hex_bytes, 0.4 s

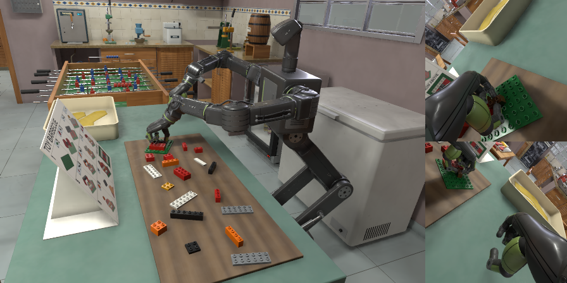R -158 495 1444, 0 100 0, -86 0 -51, 13, tips 17 27 107, 17 67 108, 6 43 74, -10 40 67, -22 39 60. L -219 561 1170, -1 100 1, 100 1 -9, 4, tips 17 -33 106, 18 -60 107, 6 -45 62, -10 -43 56, -22 -42 51. Base. Camera 581, 2 42 91, 100 -4 0

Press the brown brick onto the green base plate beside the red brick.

800800800800800800DE68008008008008008008008008008008008008008008007FE7F97D9800800800E9E7EB8B28437E575883D800800800800800800800800800800800800
